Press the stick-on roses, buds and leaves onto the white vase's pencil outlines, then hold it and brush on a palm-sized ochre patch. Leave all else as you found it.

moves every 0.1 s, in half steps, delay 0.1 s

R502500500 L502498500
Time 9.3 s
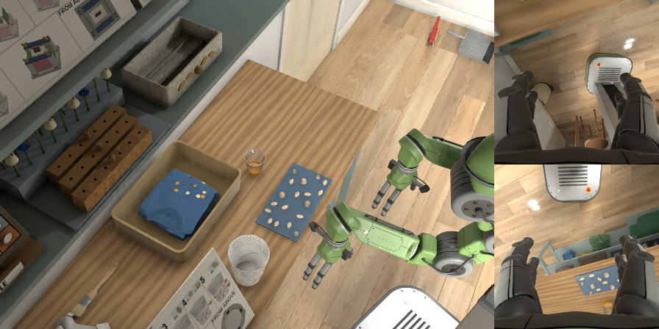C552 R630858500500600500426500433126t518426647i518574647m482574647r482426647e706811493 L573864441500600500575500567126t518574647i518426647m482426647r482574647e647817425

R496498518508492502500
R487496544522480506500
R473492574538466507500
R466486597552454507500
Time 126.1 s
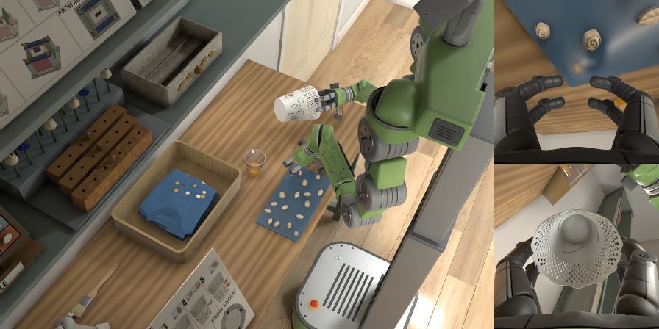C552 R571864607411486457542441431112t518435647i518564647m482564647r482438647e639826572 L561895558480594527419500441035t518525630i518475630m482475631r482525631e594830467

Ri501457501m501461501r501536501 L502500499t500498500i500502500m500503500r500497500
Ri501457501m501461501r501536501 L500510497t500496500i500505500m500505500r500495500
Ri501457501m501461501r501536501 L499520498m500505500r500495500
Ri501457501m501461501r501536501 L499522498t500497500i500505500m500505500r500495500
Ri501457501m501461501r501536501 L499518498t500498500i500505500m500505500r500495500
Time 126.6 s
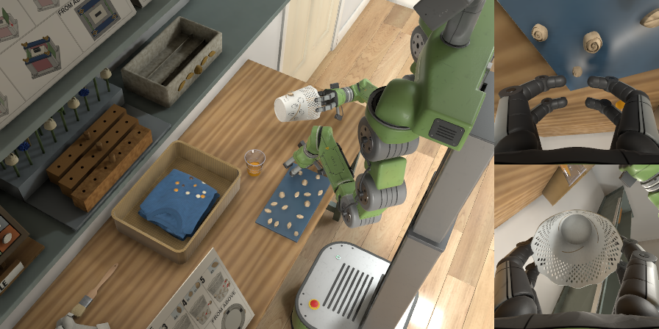C552 R571864607411486457542441431112t518435647i518564647m482564647r482438647e639826572 L560898558480594527419500441026t518521630i518479630m482480630r482520631e594830468

Ri501457501m501461501r501536501 L500512497t500498500i500505500m500505500r500495500
Ri501457501m501461501r501536501 Lt500497500i500505500m500505500r500495500
Ri501457501m501461501r501536501 Lt500496500i500505500m500505500r500495500
Ri501457501m501461501r501536501 Lt500496500i500505500m500505500r500495500
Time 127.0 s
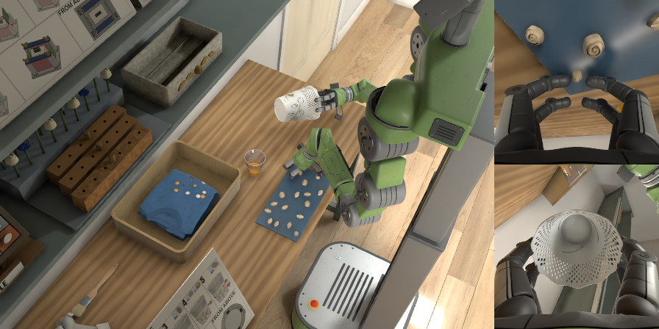C552 R571864607411486457542441431112t518435647i518564647m482564647r482438647e639826572 L560900558480594527419500441018t518518630i518484630m482485631r482515631e594830468

Ri501457501m501461501r501536501 L502500499t500496500i500505500m500505500r500495500
Ri501457501m501461501r501536501 Lt500496500i500505500m500505500r500495500
Ri501457501m501461501r501536501 Lt500496500i500505500m500505500r500495500
Ri501457501m501461501r501536501 Lt500501500i500500501m500505500r500495500
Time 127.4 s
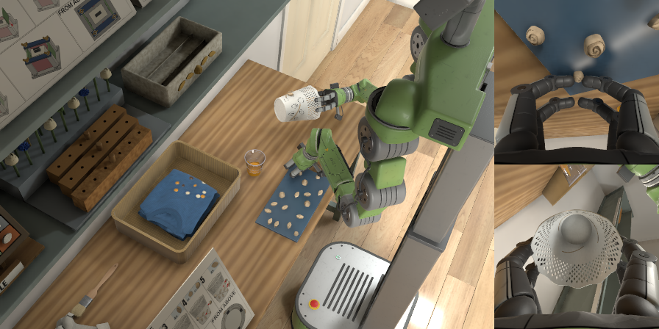C552 R571864607411486457542441431112t518435647i518564647m482564647r482438647e639826572 L560900559480594527419500441009t518514631i518489631m482492631r482509631e594830468

Ri501457501m501461501r501536501 L500500497t500499499i500501499m500501499r500499499
Ri501457501m501461501r501536501 Lt500496497i500506496m500504497r500496497
Ri501457501m501461501r501536501 Lt500493496i500510494m500508494r500492494
Ri501457501m501461501r501536501 Lt500492495i500513492m500510493r500490493
Ri501457501m501461501r501536501 Lt500492496i500513493
Ri501457501m501461501r501536501 L500498497t500491496i500514493m500510495r500490495
Ri501457501m501461501r501536501 L500496497
L500494497t500491495i500514492
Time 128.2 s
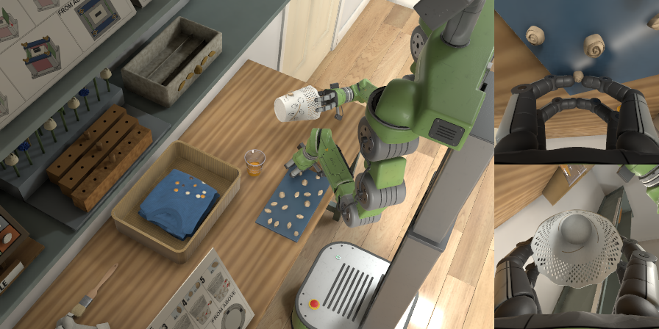C552 R571864607411486457542441431112t518435647i518564647m482564647r482438647e639826572 L560900559480594527419500441009t518514631i518489631m482494629r482506629e594830468

L500488497
L500478497
L499454498500502497500
L496426501500504497500
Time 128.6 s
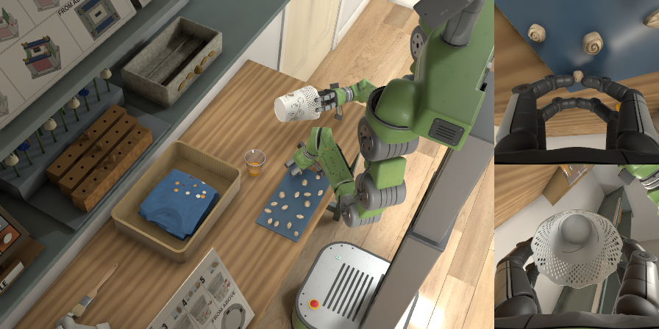C552 R571864607411486457542441431112t518435647i518564647m482564647r482438647e639826572 L560898558480594527419500441009t518513631i518489632m482494630r482506630e594830467

L490400506500506494500e495496512
L483386511500508494500e491494526
L478380521499508496500e484488543
L478382529500510497500e477484556
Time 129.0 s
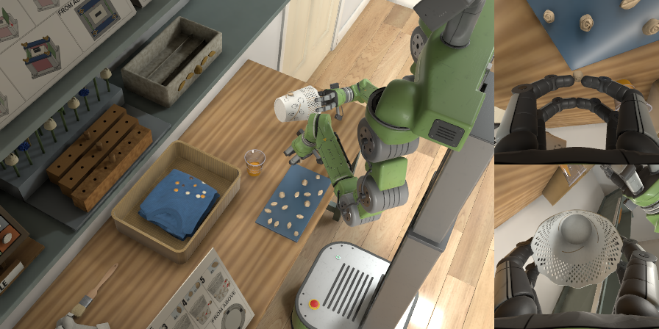C552 R571864606411486457542441431112t518435647i518564647m482564647r482438647e639826572 L558877560484594529417503445009t518513631i518489632m482494630r482506630e592828471

L477388541500510500500
L476392552500510503500
L476396565500508503500
L480406575500508503500
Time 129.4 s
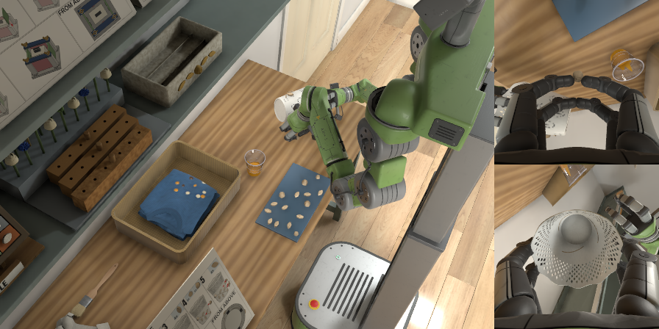C552 R571864607411486457542441431112t518435647i518564647m482564647r482438647e639826572 L553854570486594530413503450009t518513631i518489632m482494630r482506630e587823486

L480422588500506503500
L479438596500506503500
L479466599
L482494594501504502500
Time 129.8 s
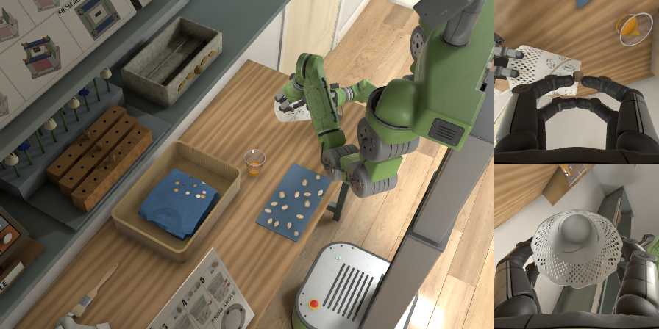C552 R571864607411486457542441431112t518435647i518564647m482564647r482438647e639826572 L549839588486594530411501454009t518513631i518489632m482494630r482506630e580813506

L488514563
L493522529503502500500
L500520506
L500510497
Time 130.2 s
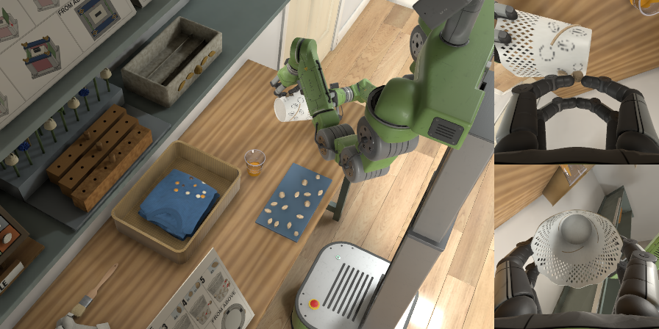C552 R571864607411486457542441431112t518435647i518564647m482564647r482438647e639826572 L546842600486594530410501456009t518513631i518489632m482494630r482506630e578810513

L502502496500500500500
L500500497500500500500
hold
hold
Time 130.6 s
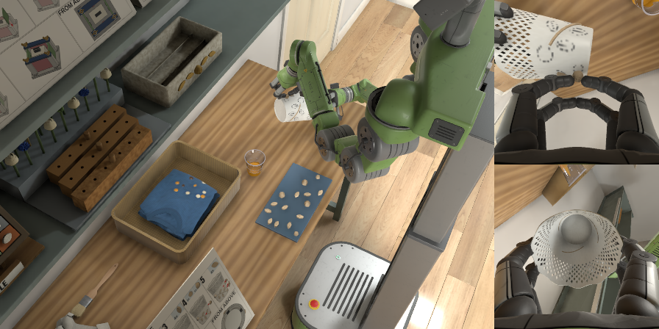C552 R571864606411486457542441431112t518435647i518564647m482564647r482438647e639826572 L546843600486594530410501456009t518513631i518489632m482494630r482506630e578810513

L500508497
L502516496
L502518496500502500500
L500510497
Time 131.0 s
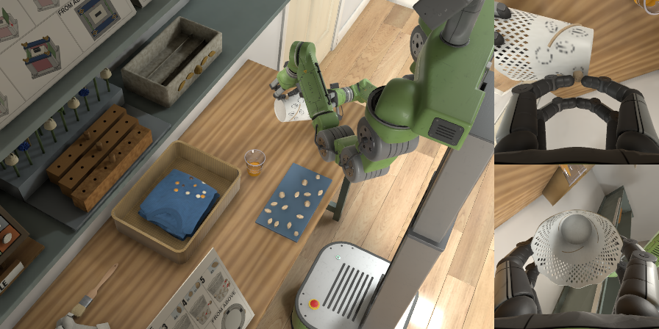C552 R571864607411486457542441431112t518435647i518564647m482564647r482438647e639826572 L546845600486594530410501456009t518513631i518489632m482494630r482506630e578811512

L500504497
hold
hold
hold
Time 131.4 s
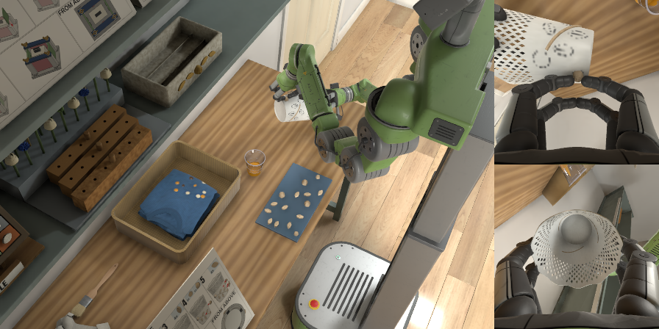C552 R571864607411486457542441431112t518435647i518564647m482564647r482438647e639826572 L546847600487594530410501457009t518513631i518489632m482494630r482506630e578811512

Lt500496497i500508496m500505497r500495497
L500496497t500501500i500501500m500501500r500499500
Li500499500m500499500r500501500
L499496496t500502500i500498500m500498500r500502500
L499488498t500503500i500497500m500498500r500502500
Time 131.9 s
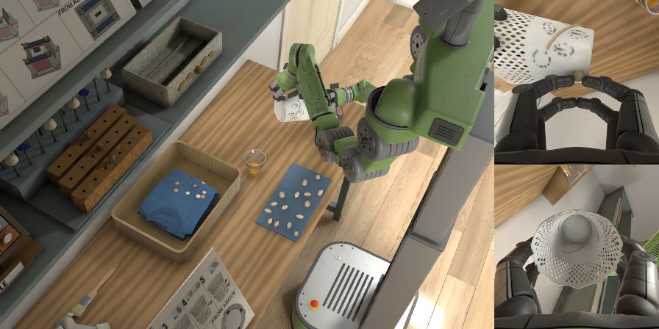C552 R571864607411486457542441431112t518435647i518564647m482564647r482438647e639826572 L546846600487594530410501457010t518514631i518489632m482493630r482507630e578811512

L496480498t500504500i500495500m500493500r500507500
L486484496t500506499i500493499m500489500r500511500
L478496490t500503499
L484502490
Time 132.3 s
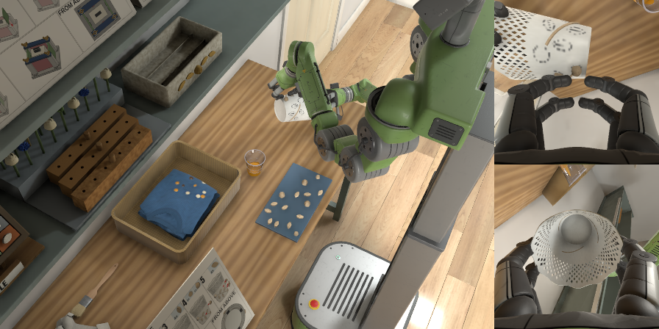C552 R571864607411486457542441431112t518435647i518564647m482564647r482438647e639826572 L545844600487594530410501457019t518519631i518484632m482487630r482513630e578810513

L495504494t500499500
L500506497
L500508497
hold
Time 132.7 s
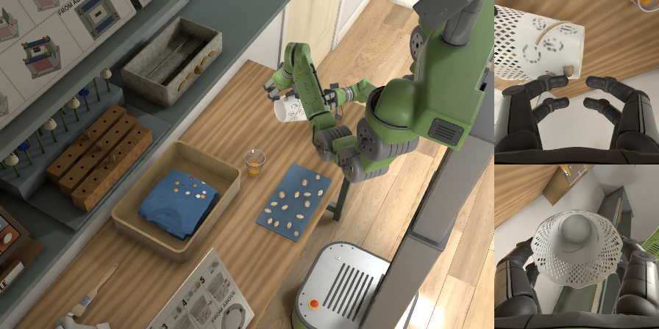C552 R571864606411486457542441431112t518435647i518563647m482564647r482438647e639826572 L542845600487594530410501457023t518519631i518481630m482481630r482519630e577811512

L502500496
L502494496
L504488499
L511490501
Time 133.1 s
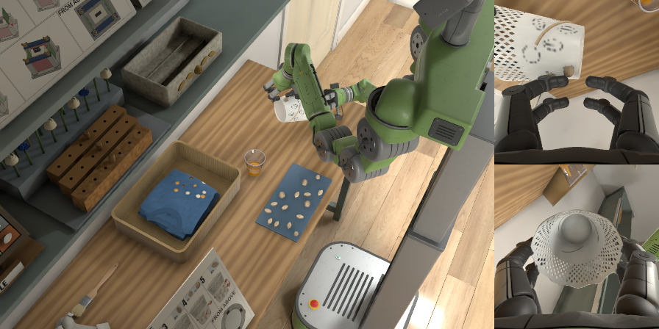C552 R571864607411487457542441431112t518435647i518564647m482564647r482438647e639826572 L542845599487594530410501457023t518519631i518481630m482481630r482519630e577811512

L517498504
L514508501
L507514499
L500512497
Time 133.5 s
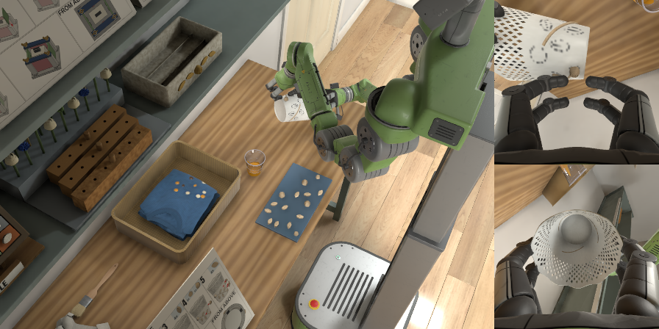C552 R571864607411486457542441431112t518435647i518564647m482564647r482438647e639826572 L545846600487594530410501457023t518519631i518481631m482481630r482519630e578811512

hold
hold
hold
L499496496
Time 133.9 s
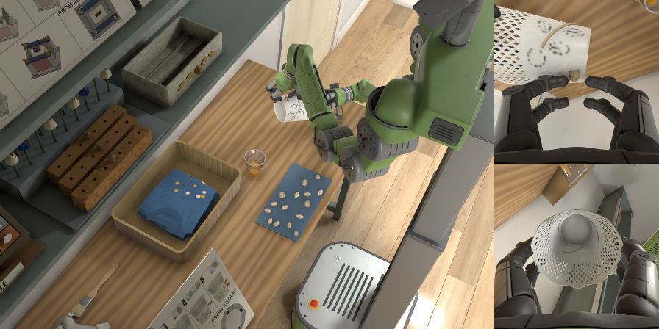C552 R571864607411486457542441431112t518435647i518564647m482564647r482438647e639826572 L544847600487594530410501457023t518519631i518481631m482481630r482519630e578811512

L496496493
hold
L498498494
hold
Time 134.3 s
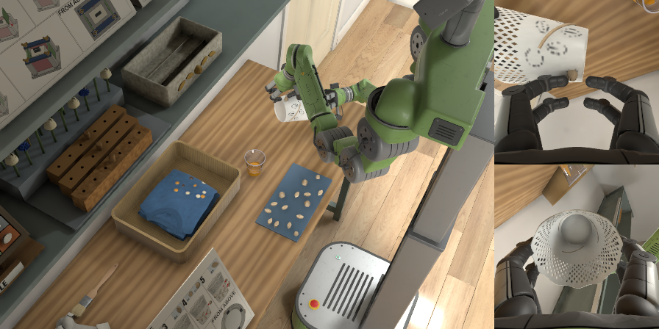C552 R571864607411486457542441431112t518435647i518564647m482564647r482438647e639826572 L544847600487594530410501457023t518519631i518481631m482481630r482519630e578811512

hold
Li500501500
hold
hold
L500498497
Li500501499
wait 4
L503498497
L504500499i500502499
Li500501500
hold
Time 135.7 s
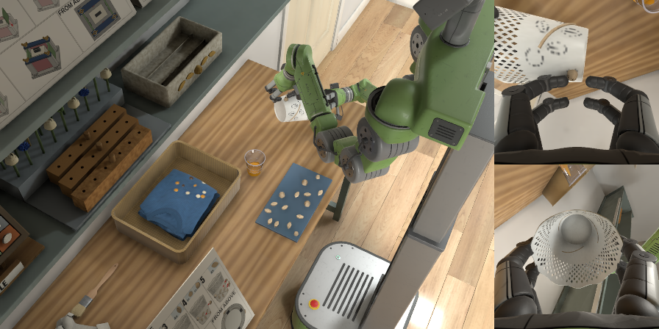C552 R571864607411486457542441431112t518435647i518564647m482564647r482438647e639826572 L544847600487594530410501457022t518519631i518482630m482481630r482519630e578811512

L500498497
L499496496i500499500
L498496494
hold
hold
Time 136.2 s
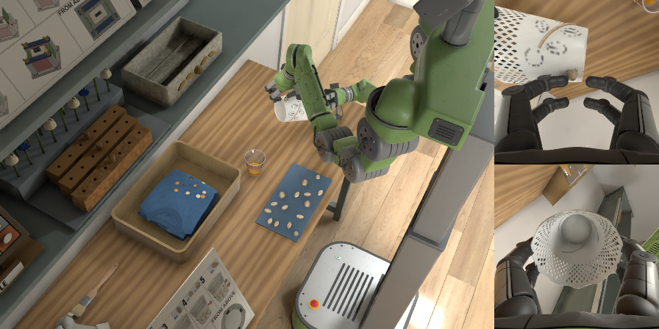C552 R571864607411486457542441431112t518435647i518564647m482564647r482438647e639826572 L544847600487594530410501457023t518519631i518480631m482481630r482519630e577811512

Li500501500
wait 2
L504500499t500506500i500495500m500494500r500506500
L506498500t500509500i500490499m500491500r500509500
L506490500
L505480496i500495500
L506470482
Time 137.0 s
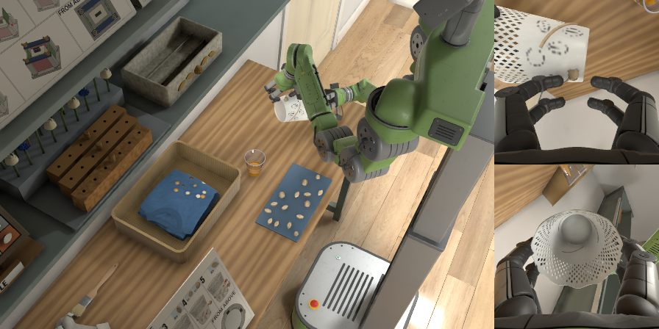C552 R571864607411486457542441431112t518435647i518564647m482564647r482438647e639826572 L544846600487594530410501457040t518528631i518472630m482473630r482527630e578811512

L507464462500498500500
L512478424499492498500i500501500
R502496496497500500500 L515500393499488498500
R502496496489498496500 L515534382497482500500
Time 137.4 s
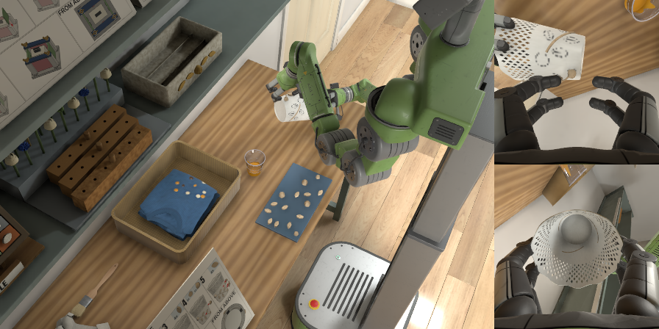C552 R571864607411486457542441431112t518435647i518564647m482564647r482438647e639826572 L546841590486594530411501454041t518528631i518472630m482472630r482528630e580814503

R502496496478496490500 L516558389496480498500e533548409
R500498497469494485500 L521584404496480498500e534548411
R499500498462494483500e498490507 L524598417496482498500e534542413
R500498500465494483500 L530604427498484501500e537534414
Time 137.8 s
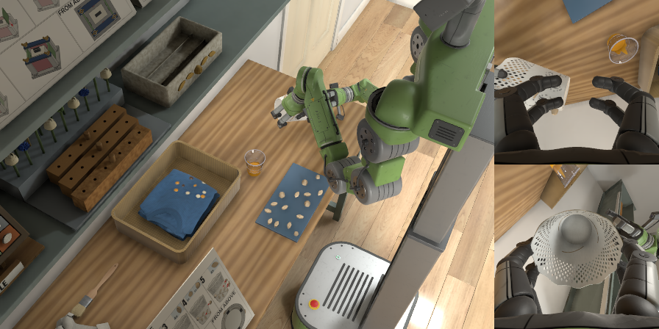C552 R571864606411486457538427444112t518435647i518564647m482564647r482438647e639826573 L550854569483595526418501442041t518528631i518472630m482472630r482528630e587824484

R502498499470496486500 L537604432500488503500e536528412
R500498497484498493500 L541604434500492503500e534524413
L544602437503494503500
R500496497 L542600441
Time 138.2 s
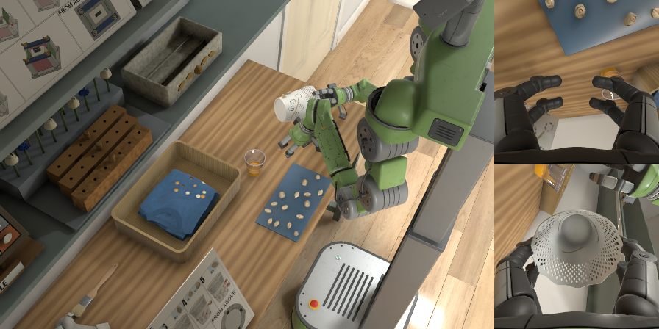C552 R571864607411486457533415458112t518435647i518563647m482564647r482438647e639825573 L557875556480595524423500436041t518528631i518472630m482472630r482528630e594829466

L537596448504498502500
L526574465
L514548480
L506522492
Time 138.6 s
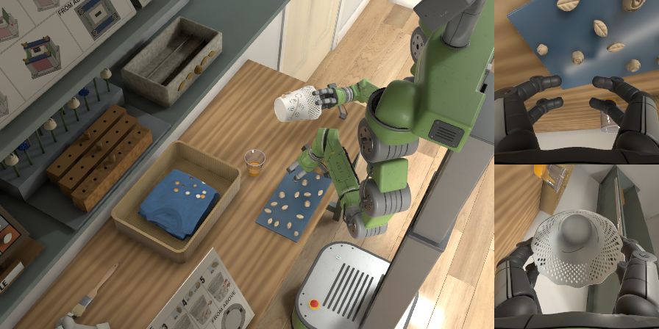C552 R571864606411486457533415458112t518435647i518563647m482564647r482438647e638825573 L563892548478594526424500435041t518528631i518472630m482472630r482528630e597830457

L502510496
hold
hold
L502498499
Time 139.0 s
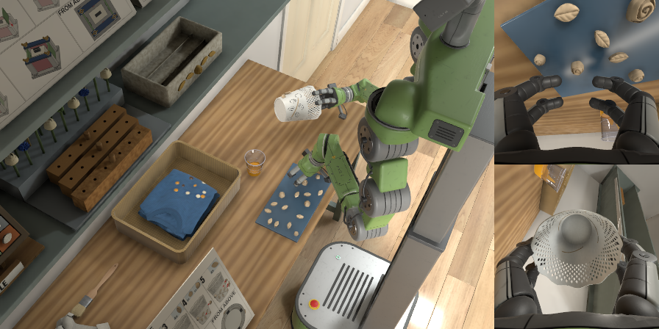C552 R571864607411486457533415458112t518435647i518563647m482564647r482438647e638825573 L564894547478594526424500435041t518528631i518472630m482472630r482528630e597830456

hold
L502500499t500497500i500503500m500502500r500498500
L500510497t500495500i500505500m500505500r500495500
L500520497t500495500
L500522497i500505500m500505500r500495500
L502518499t500498500i500505500m500505500r500495500
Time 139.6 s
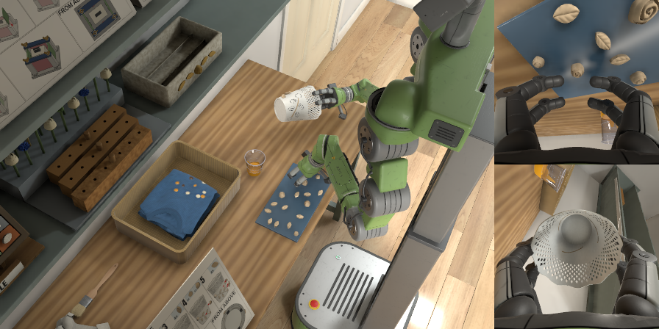C552 R571864607411486457533415458112t518435647i518563647m482564647r482438647e639825573 L563897547478594526424500435032t518524631i518476630m482477630r482524630e597830457

L502512499t500498500i500505500m500505500r500495500
L500506497t500497500i500505500m500505500r500495500
Lt500497500i500505500m500505500r500495500
Lt500496500i500505500m500505500r500495500
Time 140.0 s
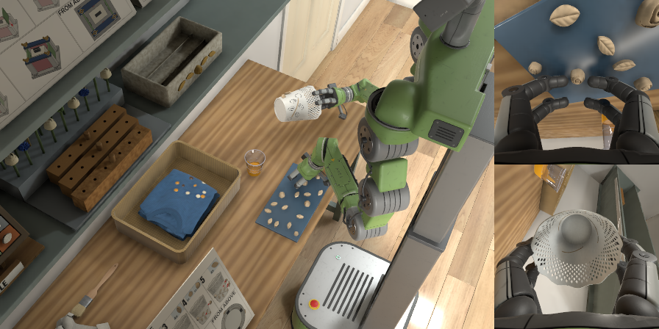C552 R571864607411486457533415458112t518435647i518563647m482564647r482438647e639825573 L563900547478594526424500435023t518521631i518482630m482482630r482518630e597830457

Lt500496500i500505500m500505500r500495500
Lt500496500i500505500m500505500r500495500
Lt500496500i500505500m500505500r500495500
Lt500501499i500500499m500505500r500495500
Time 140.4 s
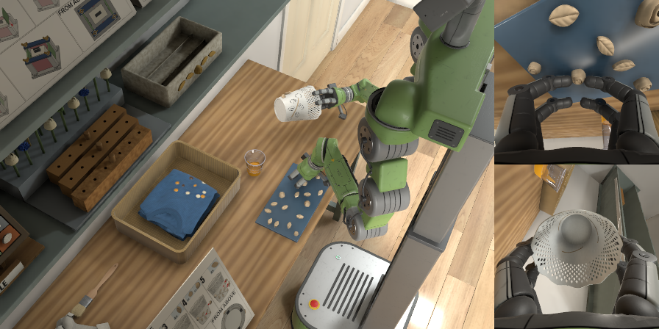C552 R571864607411486457533415458112t518435647i518563647m482564647r482438647e638825573 L563900547478594526424500435015t518517631i518486631m482487630r482513630e597830457

Lt500501499i500500499m500505500r500495500
Lm500505500r500495500
Lt500498500i500501500m500500499r500499500
Lt500494498i500506497m500504497r500496497
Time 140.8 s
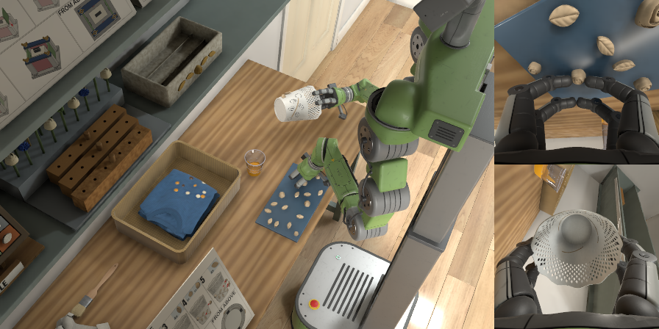C552 R571864607411486457533415458112t518435647i518563647m482564647r482438647e638825573 L563900547478594526424500435015t518517631i518486631m482493630r482507631e597830457

Lt500491497i500511495m500508495r500492495
L502498499t500490495i500514493m500511494r500490493
L502496499
L502494499
L502488499
L501478502
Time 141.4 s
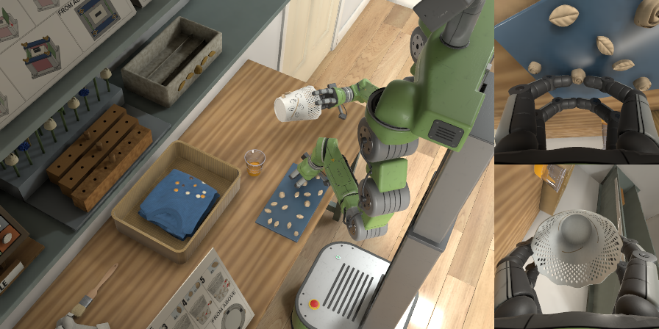C552 R571864607411486457533415458112t518435647i518563647m482564647r482438647e638825573 L563899547478594526424500435015t518516631i518486631m482494629r482506629e597830457

L502456509
L502428524500504497500
L501406544502506496500
L498396559500508494500
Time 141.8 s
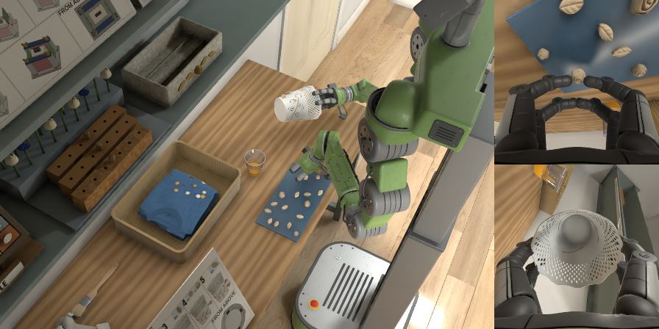C552 R571864606411486457533415458112t518435647i518563647m482564647r482438647e639825573 L564888551480594527423501436015t518516631i518486631m482494629r482506629e596829461

L495390565502510496500
L490388566502510496500
L488390563503508497500
L485390565503508497500
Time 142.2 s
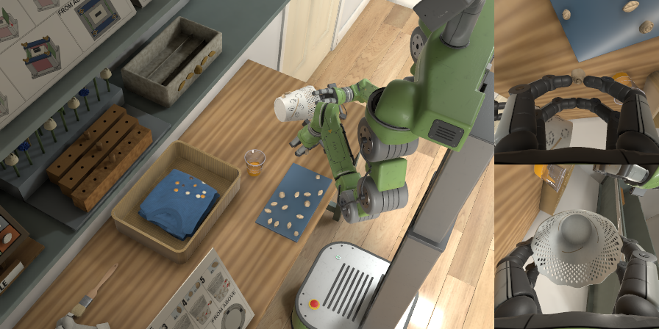C552 R571864607411486457533415458112t518435647i518563647m482564647r482438647e638825573 L562866564484594529419505441015t518516631i518486631m482494629r482506629e591826476

L484398571503510500500
L485404581501510502500
L487420593500512506500
L487436603500512506500
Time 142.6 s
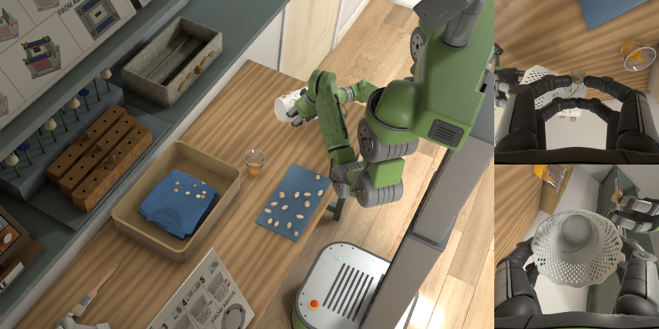C552 R571864606411486457533415458112t518435647i518563647m482564647r482438647e639825573 L559848578486594531416505446015t518516631i518486631m482494629r482506629e587820490

L490462608498514504500
L494486605498514504500
L497510574
L500520537501504502500
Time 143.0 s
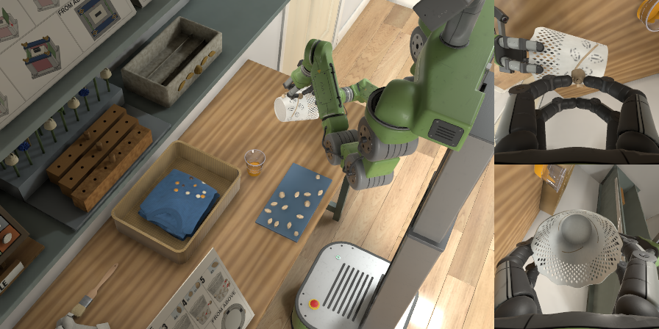C552 R571864607411486457533415458112t518435647i518563647m482564647r482438647e639825573 L557839600486594531411501454015t518516631i518486631m482494629r482506629e583810511

L501518510
L502508499
hold
L500502497
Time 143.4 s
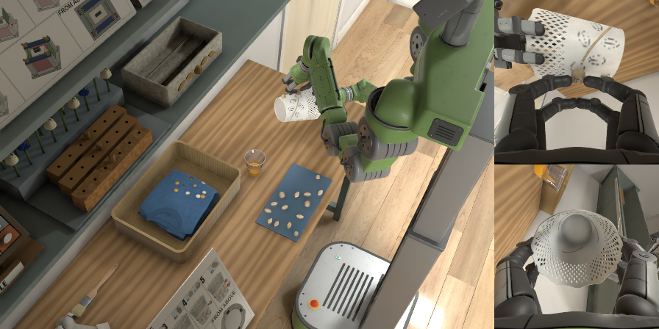C552 R571864607411486457533415458112t518435647i518563647m482564647r482438647e639825573 L557842605486594531410501456015t518516631i518486631m482494629r482506629e583809515

hold
hold
L503510497500502500500
L505518496
